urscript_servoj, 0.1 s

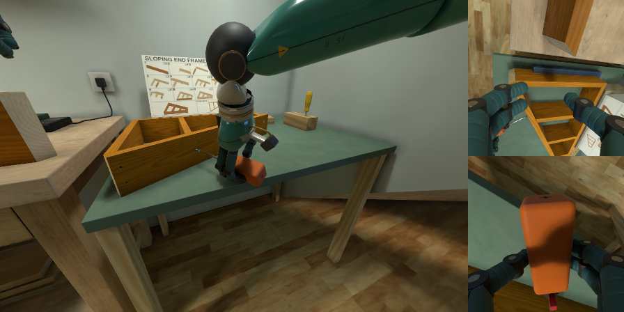R joints 98 33 -88 94 -118 76 126, 535 -15 51, 40 -6 -92, -71 60 -35, 35, tips 0 -24 143, 12 28 147, -12 29 147. L joints 129 97 -101 113 -81 76 70, 480 352 292, 35 1 -94, 81 49 31, 44, tips 0 31 145, 12 -30 147, -12 -30 147. Torso joints 456. Base. Head 0 25. Camera 197 -2 233, 91 0 -42, 0 -100 0
servoj([1.7129, 0.5728, -1.5273, 1.6320, -2.0597, 1.3330, 2.1984]) # right
rq_move(184) # right
set_thumb([0.000, -0.024, 0.143]) # right
set_index([0.012, 0.028, 0.147]) # right
set_middle([-0.012, 0.029, 0.147]) # right
servoj([2.2587, 1.7014, -1.7560, 1.9748, -1.4136, 1.3203, 1.2276]) # left
rq_move(167) # left
set_thumb([0.000, 0.031, 0.145]) # left
set_index([0.012, -0.030, 0.147]) # left
set_middle([-0.012, -0.030, 0.147]) # left
set_torso([0.456])
set_base([0.000, 0.000, 0.0000])
set_head([-0.0001, 0.4346])

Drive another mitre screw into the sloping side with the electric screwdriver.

servoj([1.7170, 0.5574, -1.5178, 1.6039, -2.0603, 1.3192, 2.1896]) # right
rq_move(214) # right
set_thumb([0.000, 0.008, 0.128]) # right
set_index([0.012, -0.003, 0.135]) # right
set_middle([-0.012, -0.002, 0.135]) # right
servoj([2.2537, 1.7006, -1.7588, 1.9685, -1.4128, 1.3153, 1.2209]) # left
set_index([0.012, -0.030, 0.146]) # left
set_base([0.000, 0.000, -0.0004])
